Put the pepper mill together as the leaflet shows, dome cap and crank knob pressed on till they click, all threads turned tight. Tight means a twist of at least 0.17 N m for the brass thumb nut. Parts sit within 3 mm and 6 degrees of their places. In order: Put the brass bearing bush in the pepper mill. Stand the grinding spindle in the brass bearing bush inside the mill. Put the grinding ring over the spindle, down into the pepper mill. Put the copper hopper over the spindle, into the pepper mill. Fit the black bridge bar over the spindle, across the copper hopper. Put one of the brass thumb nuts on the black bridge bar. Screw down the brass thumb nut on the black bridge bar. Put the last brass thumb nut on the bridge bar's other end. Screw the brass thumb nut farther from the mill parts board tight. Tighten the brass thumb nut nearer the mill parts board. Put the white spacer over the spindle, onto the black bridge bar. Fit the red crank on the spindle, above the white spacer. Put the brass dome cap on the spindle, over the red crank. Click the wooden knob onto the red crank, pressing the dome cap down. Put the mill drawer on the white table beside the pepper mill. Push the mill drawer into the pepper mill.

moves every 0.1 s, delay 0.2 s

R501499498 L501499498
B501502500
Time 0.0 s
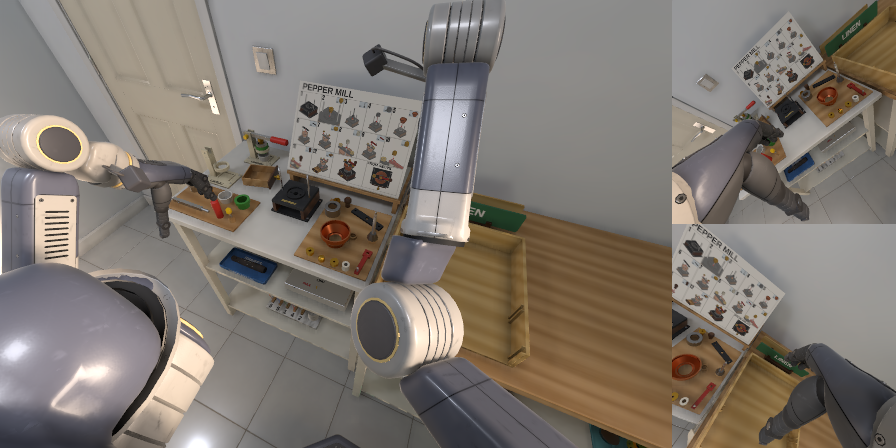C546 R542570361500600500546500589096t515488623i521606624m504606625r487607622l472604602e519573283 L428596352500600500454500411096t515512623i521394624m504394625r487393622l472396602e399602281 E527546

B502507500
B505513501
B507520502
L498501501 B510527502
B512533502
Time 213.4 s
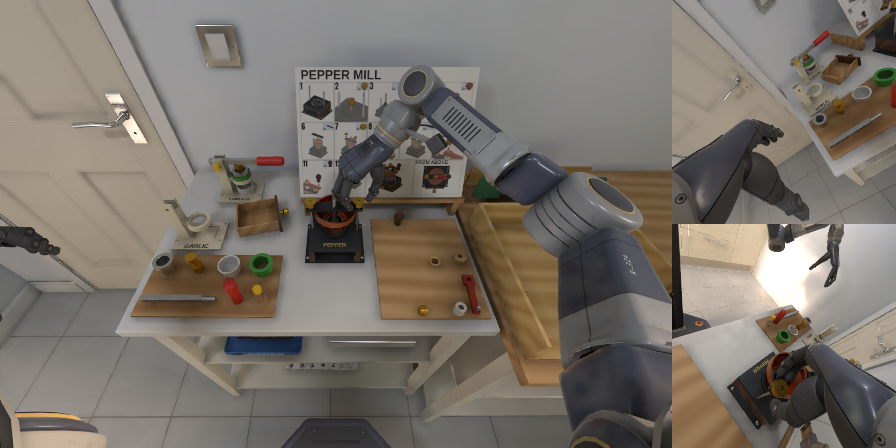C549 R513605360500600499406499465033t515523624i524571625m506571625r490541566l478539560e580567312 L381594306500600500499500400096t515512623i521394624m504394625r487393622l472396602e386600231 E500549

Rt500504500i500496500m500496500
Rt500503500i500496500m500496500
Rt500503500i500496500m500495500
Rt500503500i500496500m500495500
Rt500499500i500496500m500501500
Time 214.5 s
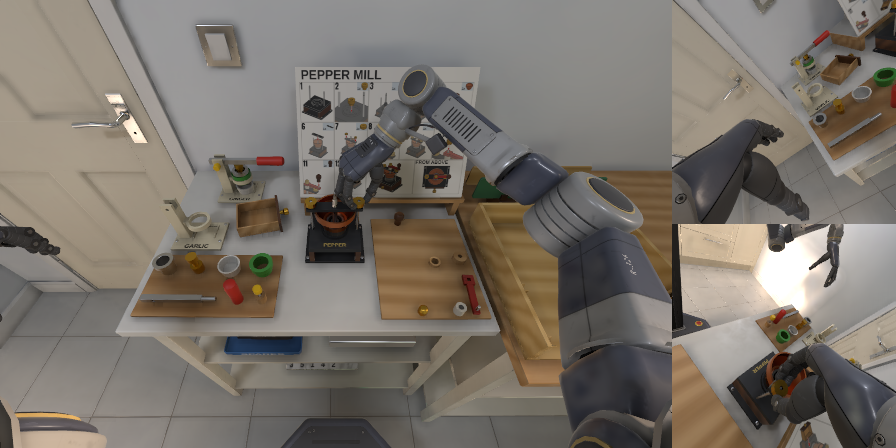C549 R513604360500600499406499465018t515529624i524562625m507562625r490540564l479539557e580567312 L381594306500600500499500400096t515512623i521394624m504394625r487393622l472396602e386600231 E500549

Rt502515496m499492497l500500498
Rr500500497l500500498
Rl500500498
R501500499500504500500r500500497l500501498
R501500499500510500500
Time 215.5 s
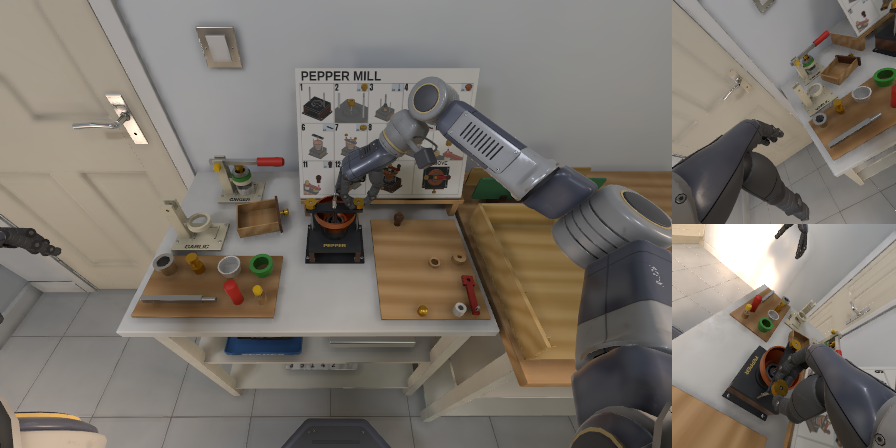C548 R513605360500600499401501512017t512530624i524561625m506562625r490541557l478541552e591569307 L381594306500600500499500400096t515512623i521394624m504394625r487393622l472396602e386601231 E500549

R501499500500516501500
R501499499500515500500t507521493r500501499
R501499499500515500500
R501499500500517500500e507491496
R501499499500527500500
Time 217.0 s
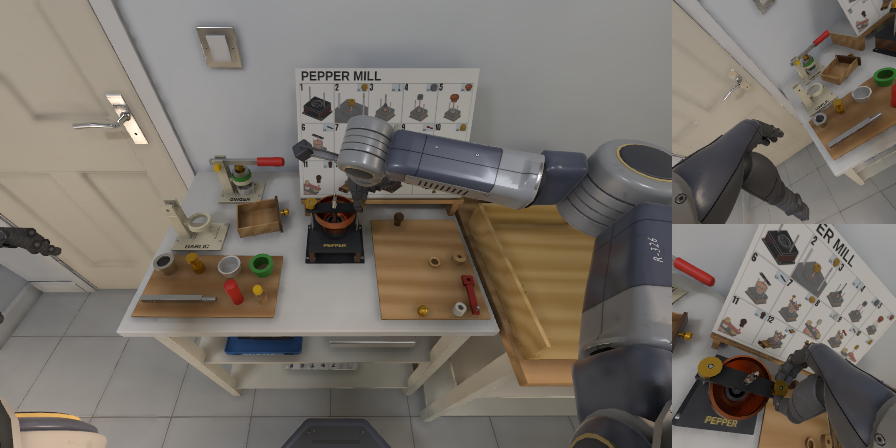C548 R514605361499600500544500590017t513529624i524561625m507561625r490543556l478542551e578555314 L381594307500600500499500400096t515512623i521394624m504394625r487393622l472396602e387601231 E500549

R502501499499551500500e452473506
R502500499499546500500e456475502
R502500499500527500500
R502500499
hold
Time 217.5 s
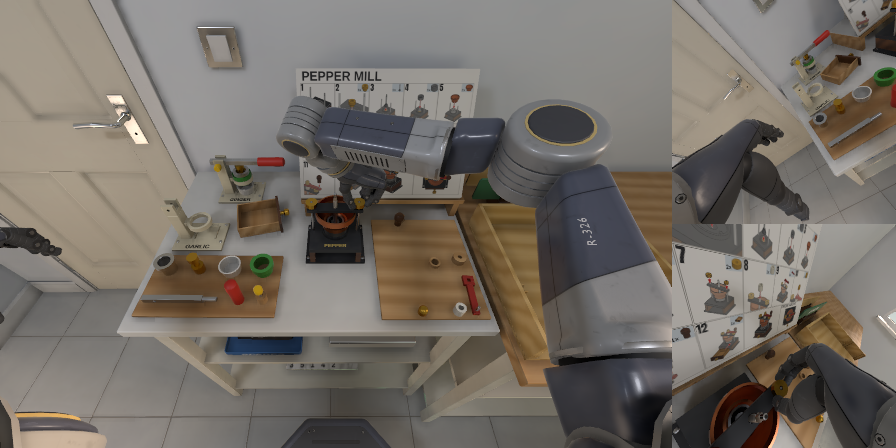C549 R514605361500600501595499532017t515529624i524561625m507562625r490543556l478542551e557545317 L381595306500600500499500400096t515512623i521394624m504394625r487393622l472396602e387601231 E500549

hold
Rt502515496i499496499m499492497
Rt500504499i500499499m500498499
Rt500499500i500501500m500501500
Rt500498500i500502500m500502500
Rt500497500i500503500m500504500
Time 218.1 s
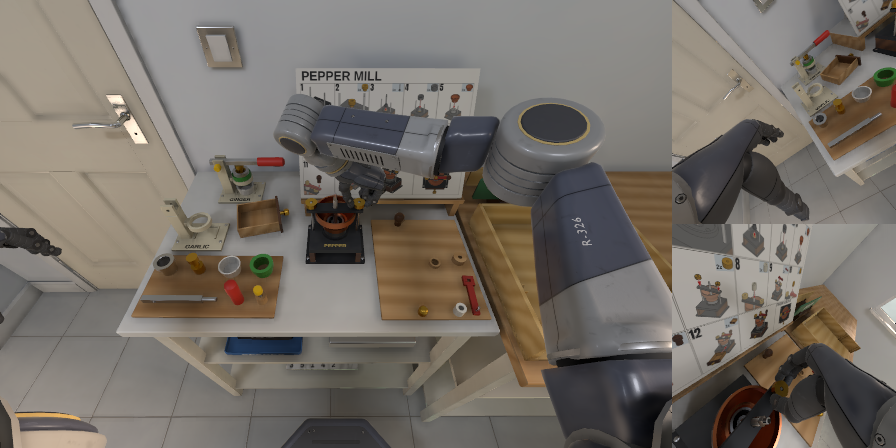C549 R514605360500600501595499531018t517528625i524561624m507562625r490543556l478542551e557545317 L381595306500600500499500400096t515512623i521394624m504394625r487393622l472396602e387601231 E500549

Ri500503500
hold
Rm500501500
R500499499500498500500t499501500i500502500m500501500r500500503l500500503e499496499
R500499499500493500500i500503501m499501500r500499504l501498505e503489497
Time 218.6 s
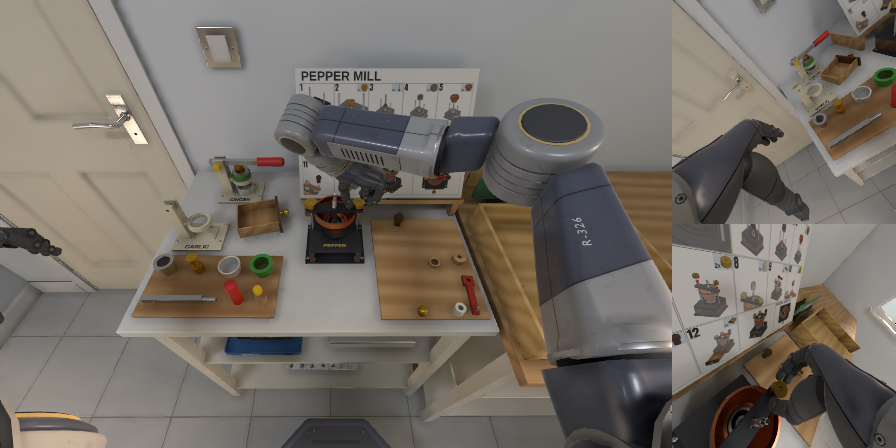C549 R514605360500600501595500531026t517525625i524564625m507566625r490543556l478542551e557545317 L381595306500600500499500400096t515512623i521394624m504394625r487393622l472396602e387601231 E500549

R501499499500485500500t498501500r500498507l501497506e508485496
R502499499500470500500l500499503
R502499499500458501500r500500503l500500502
R501499499500454501500r500500502l500500502
R501499500500453500500
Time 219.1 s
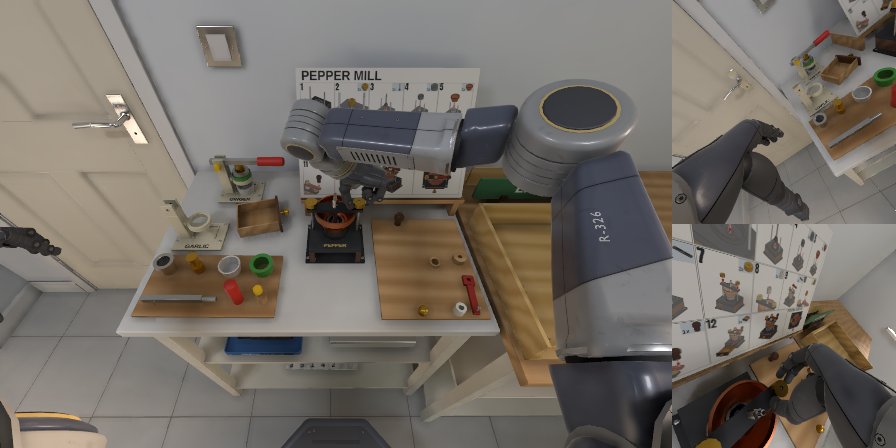C549 R514605360500600501579500561027t515526625i524568626m506567625r490541563l478540557e566539314 L381594306500600500499500400096t515512623i521394624m504394625r487393622l472396602e387600231 E500549

R500499500500453500500e541498486
R500499499500453501500r500499501
R501499499501453501500e541507482
R501500499501454501500l501499501
R501500499500458500500
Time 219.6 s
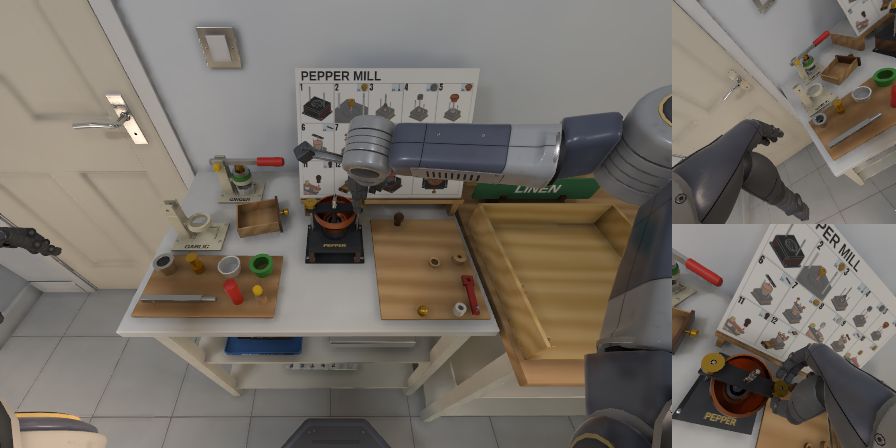C548 R513605361499600500501501600027t515525625i524568626m506567625r490540565l478540559e589540306 L381594306500600500499500400096t515512623i521394624m504394625r487393622l472396602e387601231 E500549

R501499500500462501500e520520491
R501499500500474501500
R501499500501489500500
hold
hold
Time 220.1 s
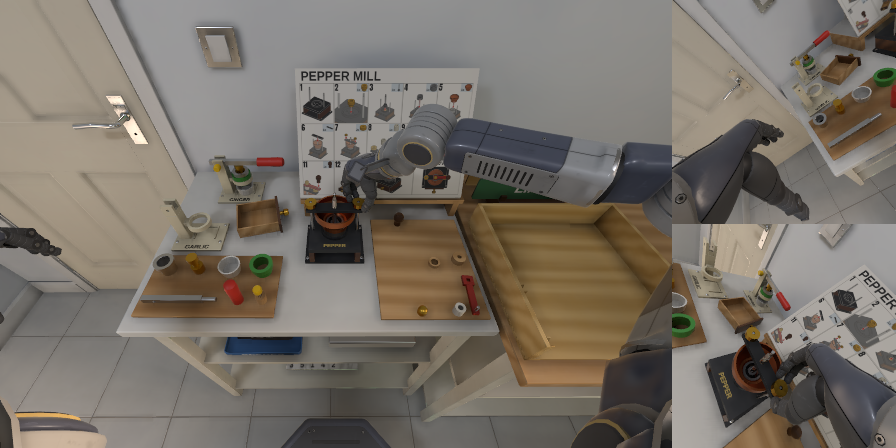C549 R513605361499600499441500581027t515525625i524568626m506567625r490540566l479539560e598547301 L381594306500600500499500400096t515512623i521394624m504394625r487393622l472396602e386601231 E500549

Rt500503500i500497500m500499501
Rt500506500i500494500m500496501
R501500499500501500500t500506500i500494500m500495500
Rt500500499i500494500m500494500
R500500499500502500500i500499499m500494499
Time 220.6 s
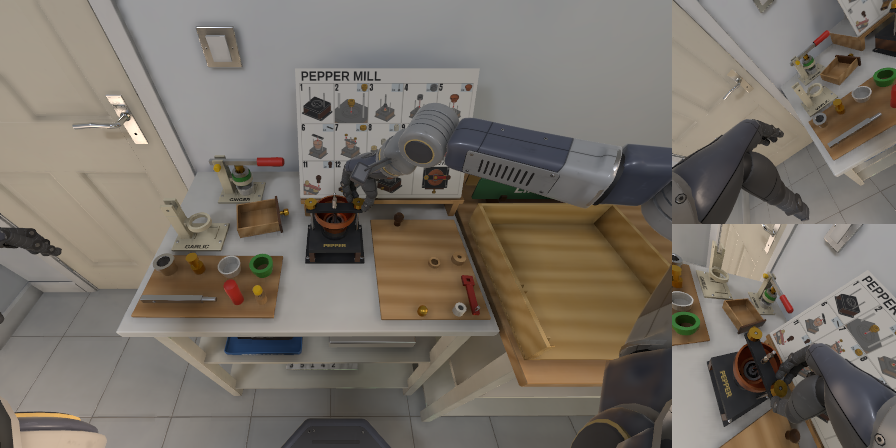C548 R513605361499600500440500580022t515528625i524564626m506565626r490540566l479539560e598547302 L381594306500600500499500400096t515512623i521394624m504394625r487393622l472396602e386601231 E500549

R501500499500504500500t500503499i500497499m500499499
R501500498500508500500t501514497i499494498m500497498r500500499l500501499
R501499498500512501500t502522494i498490497m500493496r500500497l501500497e494490502
R501499499500515501500t503522494i498489497m499491497l501500497
R501499499500515500500m499491496r500500497l501500497
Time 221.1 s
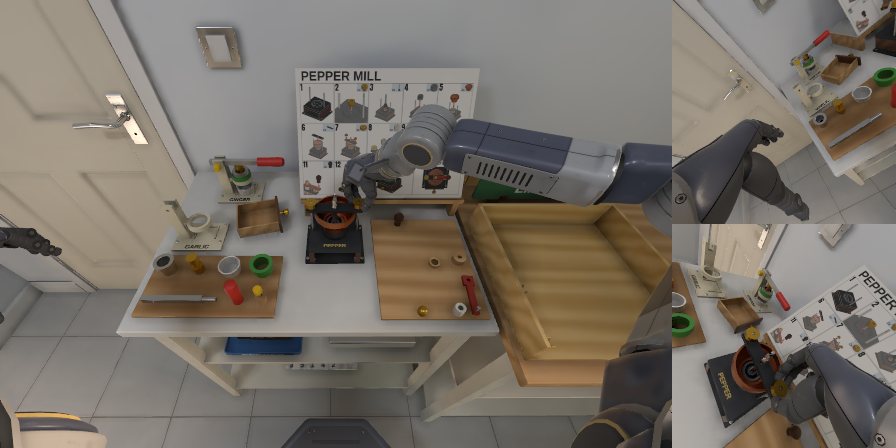C549 R513605361499600500449500586018t514529624i524561625m506562625r490540565l479539559e597545302 L381595306500600500499500400096t515512623i521394624m504394625r487393622l472396602e386601231 E500549

R501499499500515500500t506523492i498488496m499489495r500500497l501500497
R501499500500515500500t508525491i497487495m500488494
R501499500500512500500t510528490i497486495m499486494r500500497l500500498
R501499499500508500500i497487495l500500498e492494503
R502499499500505500500t511528490r500501497l500501498
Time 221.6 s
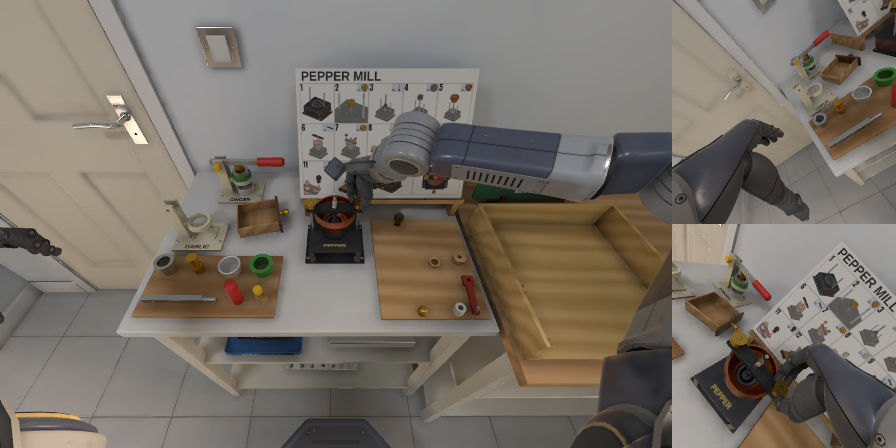C548 R513605361499600500474500597016t510530624i524560625m507562625r490540561l479539555e593542304 L381595307500600500499500400096t515512623i521394624m504394625r487393622l472396602e387601231 E500549

R501499499500505500500t512528489m500487494
R501499499500505500500
R501499500500506500500i496486495r500501499l500501499
R501500500500510500500
R501499499500513500500
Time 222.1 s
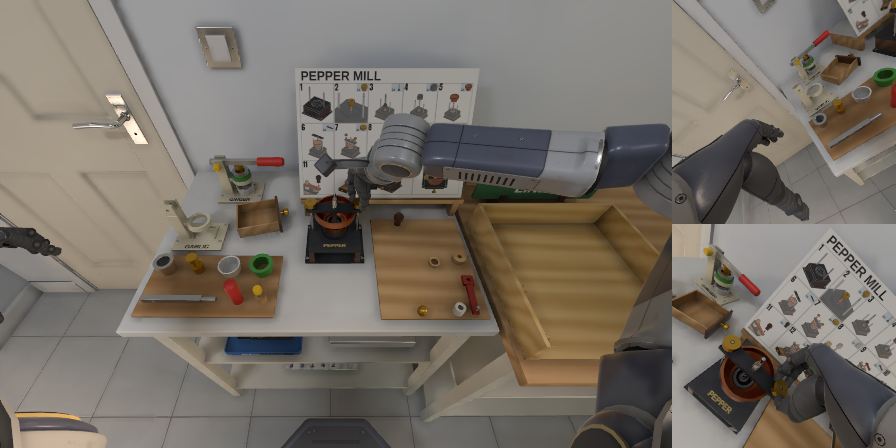C548 R513605361499600500484500599015t511530624i525560625m505560625r490540557l479540552e591540305 L381594307500600500499500400096t515512623i521394624m504394625r487393622l472396602e386601231 E500549

R501499500500511500500t512528489i497485494r500501499l500501499
R502500500500508499500
R502500499500506499500
R502500500500505500500t508527490r499502499e494496502
R502500500500506500500
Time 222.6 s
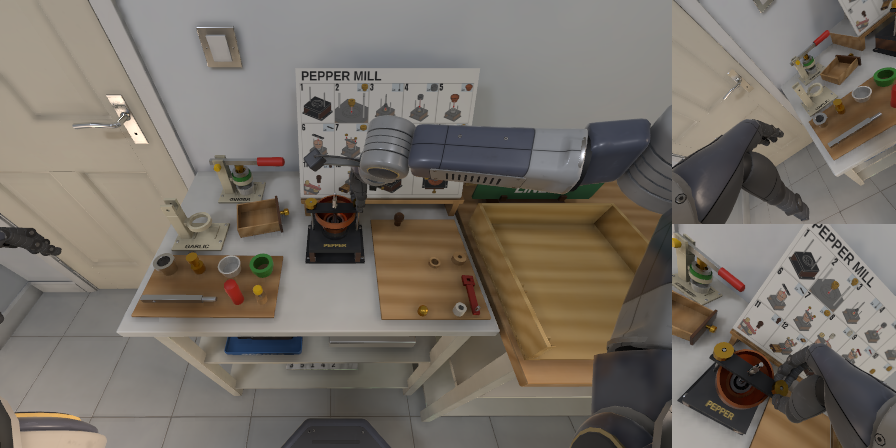C548 R513605361499600500501500600015t515530624i525559625m505561625r490542556l478542551e587539307 L381594307500600500499500400096t515512623i521394624m504394625r487393622l472396602e387601231 E500549

R502499499500507500500
R502500499500510500500
R502500500500513500500
R502499499500511500500
R502500499500508500500
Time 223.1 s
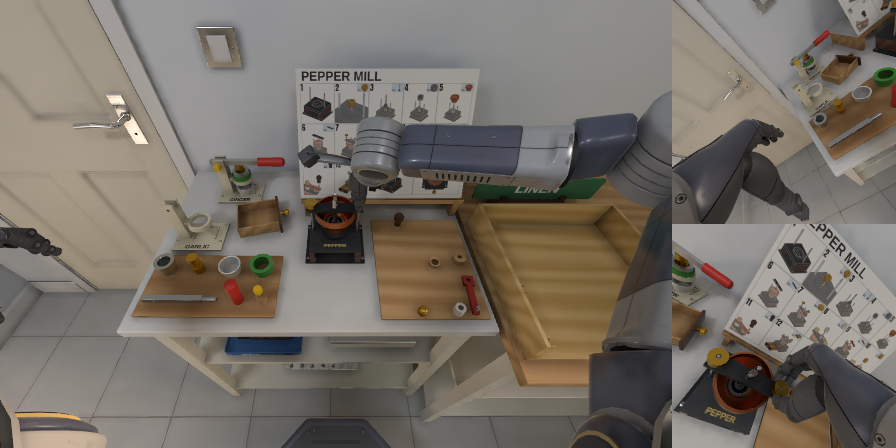C548 R513605361499600500515500599015t514530624i525559625m505561625r490543556l478542551e583538309 L381595307500600500499500400096t515512623i521394624m504394625r487393622l472396602e387601231 E500549

R502500499500506500500
R501499499500500500500
hold
hold
hold
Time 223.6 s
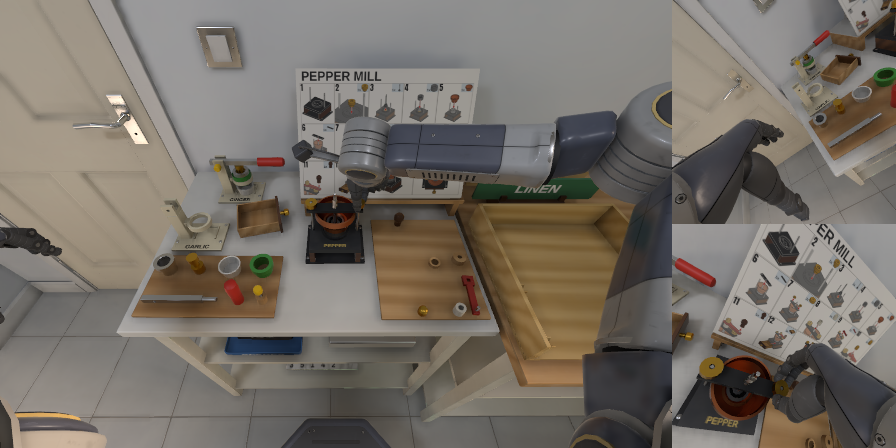C548 R513605361499600500523500597015t514530624i525559625m505561625r490543556l478542551e581538309 L381595307500600500499500400096t515512623i521394624m504394625r487393622l472396602e387601231 E500549

hold
Rt509526490i496487495
Rt504513497i498494498m500494498
Rt499500500i501500500m500500501
Rt500499500i500501500m500502500
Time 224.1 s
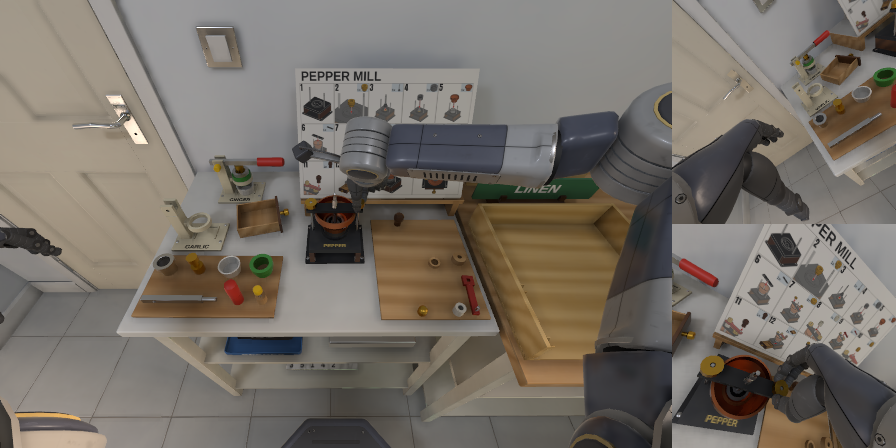C549 R513605361499600500523500597015t515530624i525559625m505561625r490543556l478542551e581538309 L381595306500600500499500400096t515512623i521394624m504394625r487393622l472396602e387601231 E500549

Rt500498500i500503500m500503500
Rt501497499i500504499m500504499
Rt501492500i500510500m500509500r500498502l500499502
Rt501494500i499510500m501507500r500499504l500499503
Rt501497500i499506500m501504500r500498507l501498506
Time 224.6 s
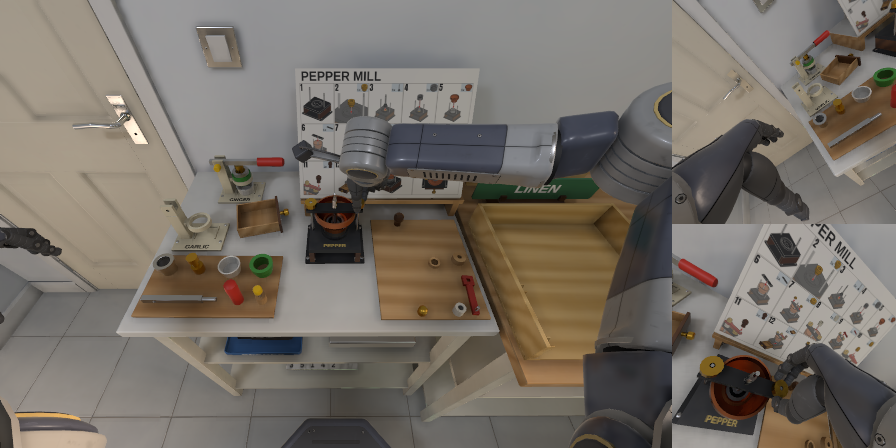C549 R513605361499600500523500597024t514526624i525564625m505566625r490543556l478542551e581538309 L381595306500600500499500400096t515512623i521394624m504394625r487393622l472396602e387601231 E500549

Ri499501500l501499504
Rt500501500r500500504l500500502
R501494499r500500502l500500502
R501485499r500500502
R503482497500499500500
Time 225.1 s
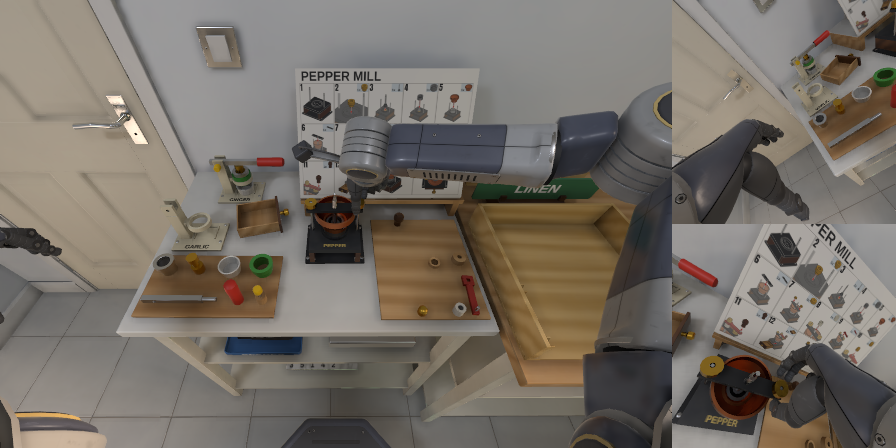C549 R513605361499600500523500597034t515522624i524571625m506571625r490541563l478540556e581538309 L381595306500600500499500400096t515512623i521394624m504394625r487393622l472396602e387601231 E500549

R506486494500498500500r500500501l501500501
R514494488500496500500r500499501l501500501e516493490
R523502479500494500500e528499485
R530509472500493500500l500499501e540512481
R534513468500493501500e543520477
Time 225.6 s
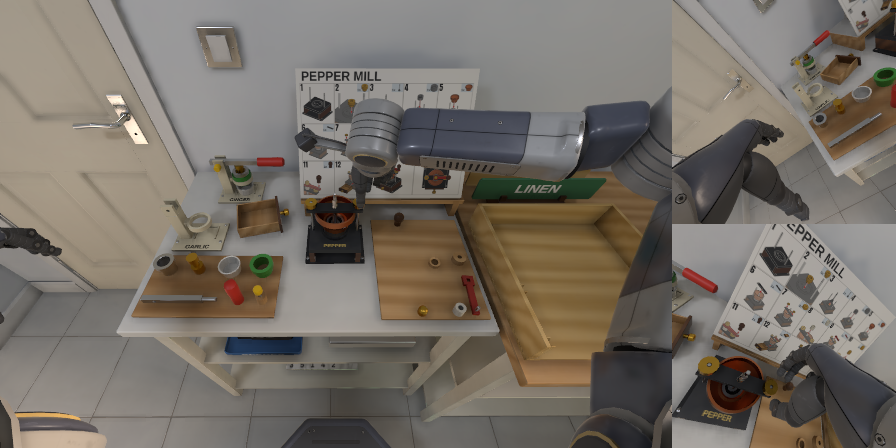C549 R517599357500600500519500598034t515522624i524571625m506571625r490540565l479540559e589535304 L381595306500600500499500400096t515512623i521394624m504394625r487393622l472396602e387601231 E500549

R537515467500493500500e545527472
R537516467500493500500
R536517467500494500500
R535519467500494500500
R535520468500493500500e531508450
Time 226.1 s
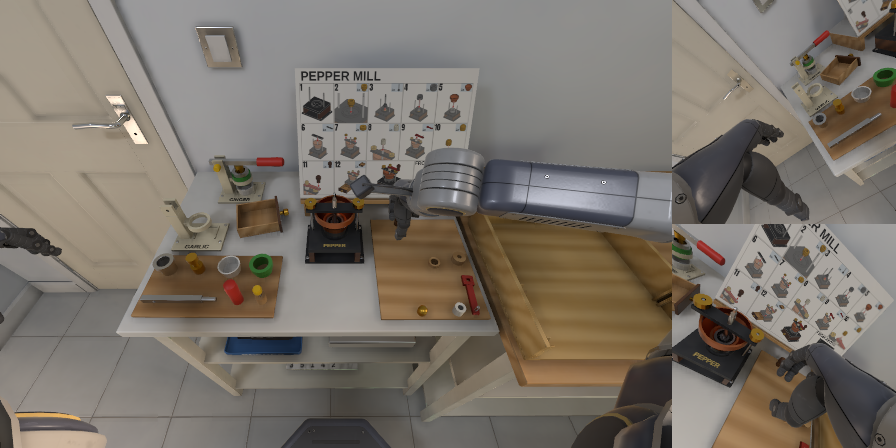C549 R536607340499600501506499600034t515522624i524571625m506571625r490540566l478539559e612546287 L381594307500600500499500400096t515512623i521394624m504394625r487393622l472396602e386601231 E500549

R536520468499493500500
R536521468499494500500
R534522468500494500500
R532522471500494500500e510500439
R528521474500493500500e502489448
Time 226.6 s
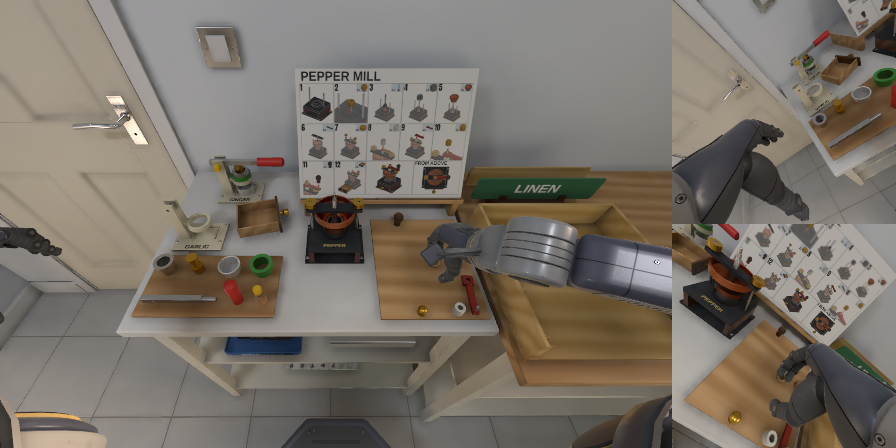C548 R555618322499600500493500600034t515522624i524571625m506571625r490540566l478539559e626551255 L381594307500600500499500400096t515512623i521394624m504394625r487393622l472396602e386601231 E500549

R520519481500494500500e499491465
R511516489500496500500
R505510496
hold
R501500499
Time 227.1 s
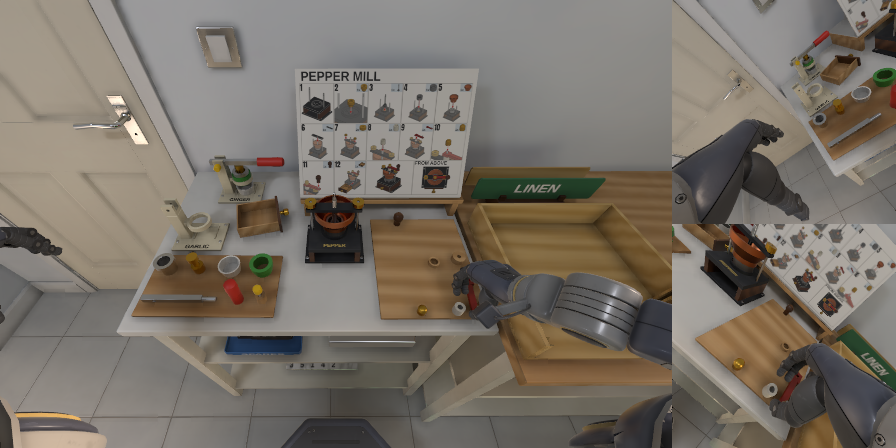C548 R566629312499600500483499599034t515522624i524571625m506571625r490540566l478539559e627550238 L381594307500600500499500400096t515512623i521394624m504394625r487393622l472396602e386601232 E500549

hold
hold
R499503501
R498509504
R499512505
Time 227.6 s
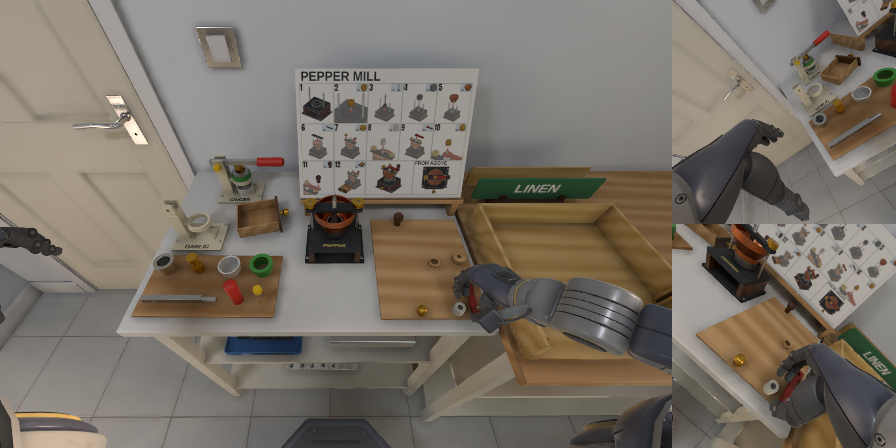C548 R566630313499600500483500599034t515522624i524571625m506571625r490540566l478539559e627551238 L381594307500600500499500400096t515512623i521394624m504394625r487393622l472396602e386601231 E500549

R500513503
R500512501500500499500
R500510499
R500506499500500500500
R500502499
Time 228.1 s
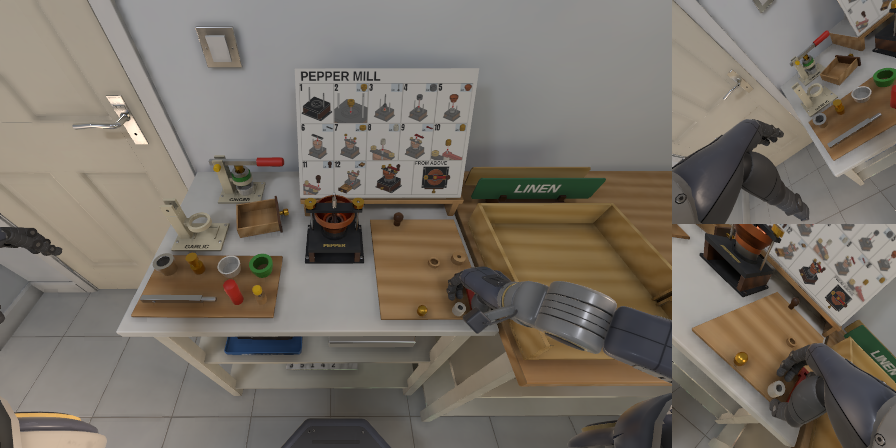C548 R565637314500600500483500599034t515522624i524571625m506571625r490540566l478539559e627559240 L381594307500600500499500400096t515512623i521394624m504394625r487393622l472396602e386601231 E500549

hold
hold
Rt500505500i500495500m500495500
hold
Ri500495500m500495500
Rt500504500i499495500m500495500
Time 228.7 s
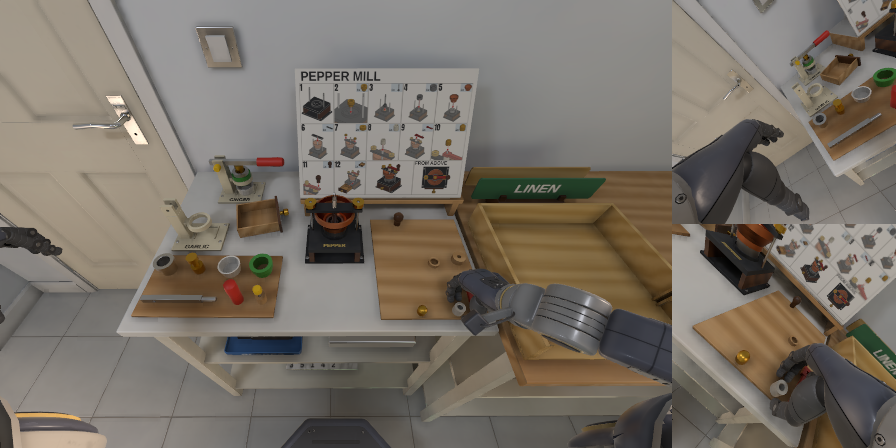C548 R565637314499600500483500599027t515526624i524567625m506568625r490540566l478539559e627560240 L381594307500600500499500400096t515512623i521394624m504394625r487393622l472396602e386601231 E500549

Ri500495500m500495500
Rt500504500i500495500m500495500
Rt500504500i500495500m500495500
Rt500499500i499500500m500495500
Rm500495500
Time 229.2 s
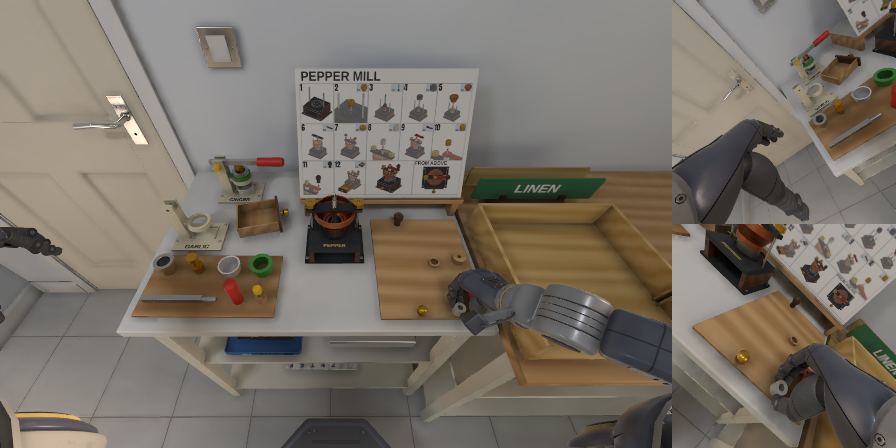C548 R565637314499600500483500599016t515530625i524561626m506560625r490540566l478539559e627560240 L381594307500600500499500400096t515512623i521394624m504394625r487393622l472396602e386601231 E500549

Rt500506499i499497499m500499499
Rt501512497i500494498m500499498r500501498l501501498
Rt500510498i500496499m500500499r500500497
R500498499t501508498i500495499m500497499r500500497l501501497
R500491499t501508498r500500497
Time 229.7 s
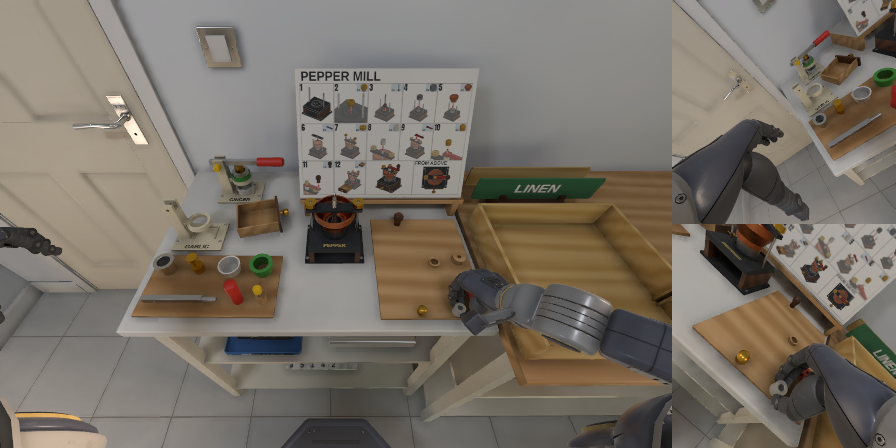C548 R565637314499600500483500599014t515531624i524561625m506559625r490541564l479540558e627560240 L381594307500600500499500400096t515512623i521394624m504394625r487393622l472396602e386601231 E500549

R499484500i499494498m500496498r500500497l500500498
R492480505r500500497l500500498e499484514
R484478511e498487527
R476475519t502508498r500501497l500501498e496490540
R470472524500501500500e492491550
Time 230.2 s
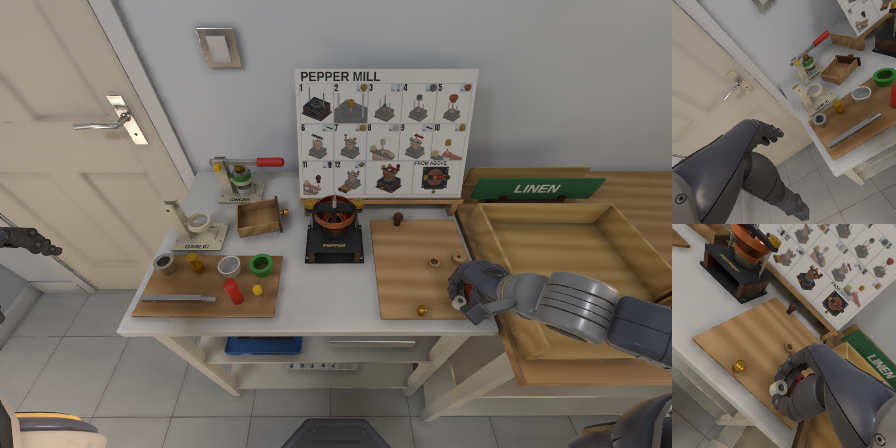C548 R562629317499600500483500599014t514531624i524560625m506559625r490540560l479540554e627553247 L381595307500600500499500400096t515512623i521394624m504394625r487393622l472396602e386601232 E500549

R466472526e487489555
R465472526m500498499r500501498l500501498e483487553
R464473527e478486551
R464473527e474492548
R464473527501501501500e474506544
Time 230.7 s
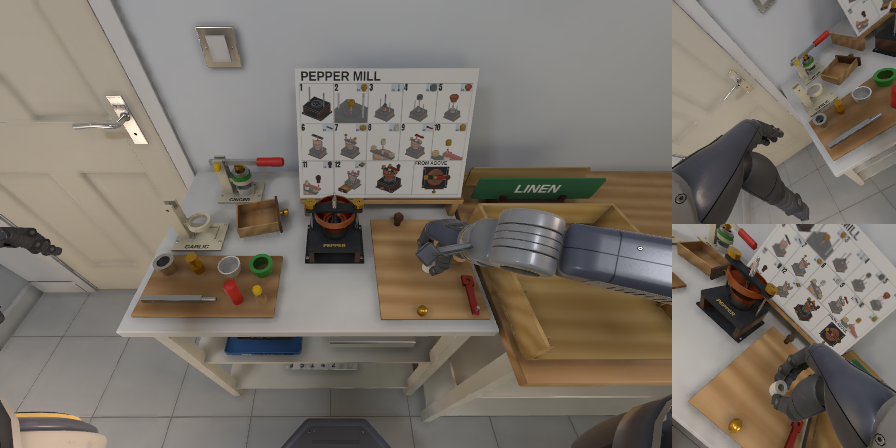C548 R543614332500600500484500599014t515531624i524560625m507559625r490542557l478542552e619546275 L381595307500600500499500400096t515512623i521394624m504394625r487393622l472396602e386601231 E500549

R464474527
R464476527
R464475528500500500500
R464475528
R464477528501501500500e462489527
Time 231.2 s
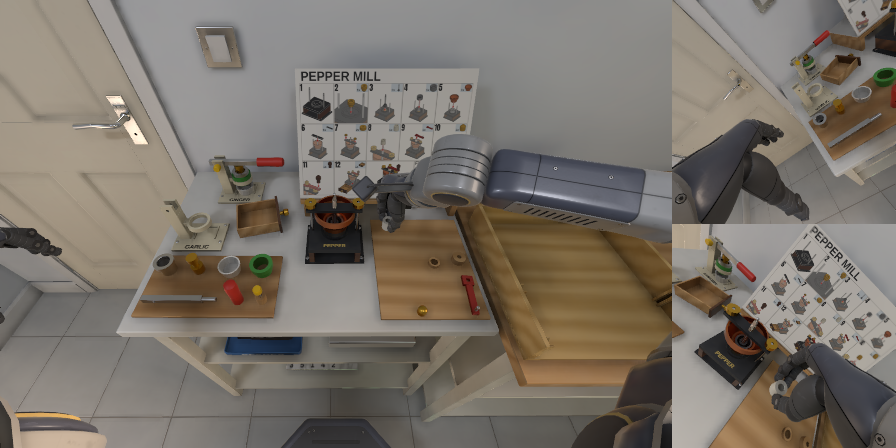C548 R523600347499600500485500599014t515531624i524560625m507559625r490542556l478542551e603545297 L381595307500600500499500400096t515512623i521394624m504394625r487393622l472396602e386601231 E500549

R465479527e460489524
R467482525e464493520
R475489519e471498515
R485498512t502509497i498494498r500501500e481501509
R494506505t502510497
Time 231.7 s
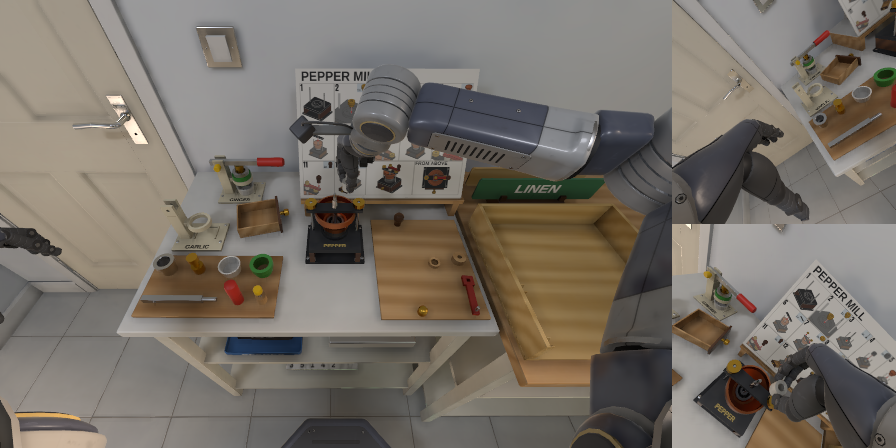C549 R505590362499600500486500599014t515531624i524560625m507559625r490542556l478542551e584541309 L381595306500600500499500400096t515512623i521394624m504394625r487393622l472396602e387601231 E500549

R499509501
R501507499500501500500i499493498r499501499
hold
R501500499t502508498i499494498
hold
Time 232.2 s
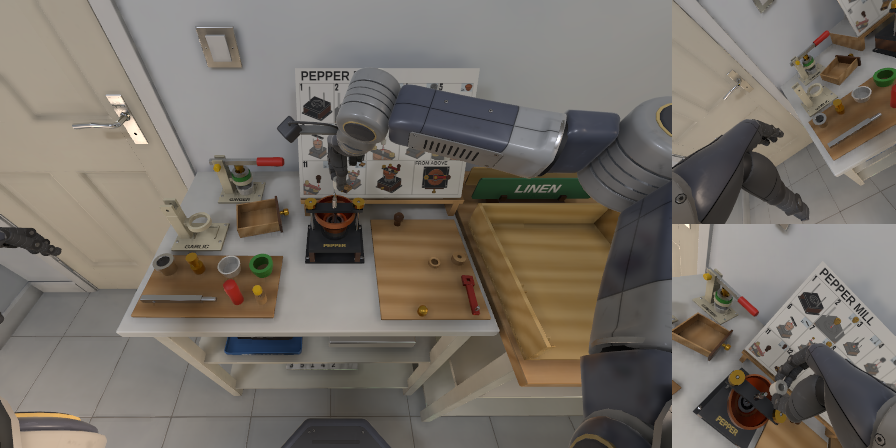C549 R503593363499600500486500599014t515531624i524561625m507559625r490543556l478542551e582542310 L381594306500600500499500400096t515512623i521394624m504394625r487393622l472396602e386601231 E500549

hold
R500499497500500501500
R499499495500500502500
R498500494501500502500
R498500494
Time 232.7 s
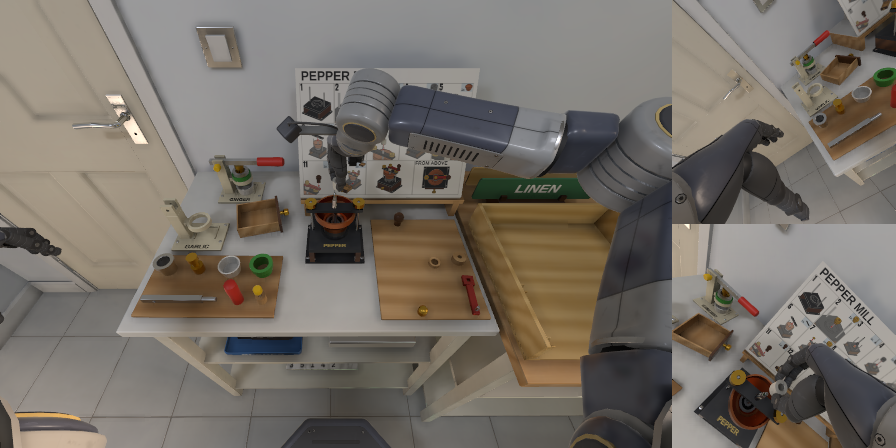C549 R502593363498600500486500599014t516531624i523561625m507559625r489543556l478542551e582542310 L381594306500600500499500400096t515512623i521394624m504394625r487393622l472396602e387601231 E500549

R499500494500500501500
R499501495500500502500
R499504496
R500505498
R501505499
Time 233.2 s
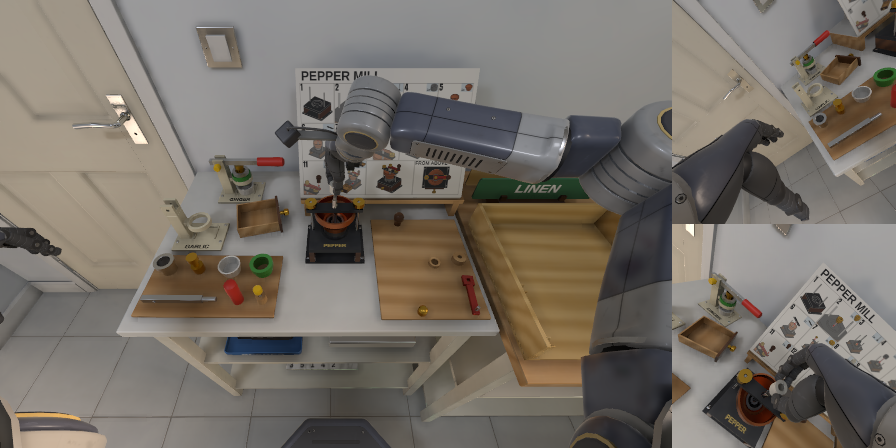C548 R501594361496600501487499599014t516531624i523561625m507559625r489543556l478542551e583544310 L381594306500600500499500400096t515512623i521394624m504394625r487393622l472396602e387601231 E500549

R501505499
R501505499
R501505499
R501505498
R501505498
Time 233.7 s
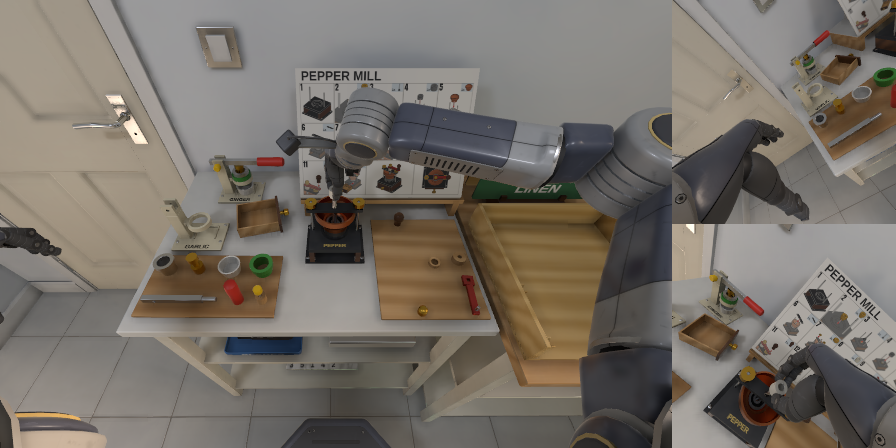C549 R501597361496600501486499599014t516531624i523561625m507559625r489543556l478542551e583545310 L381594306500600500499500400096t515512623i521394624m504394625r487393622l472396602e387601231 E500549

R501505499t501508498i499493498m500499500e500499500
R501505499
R501504499
R501505499
R501505499
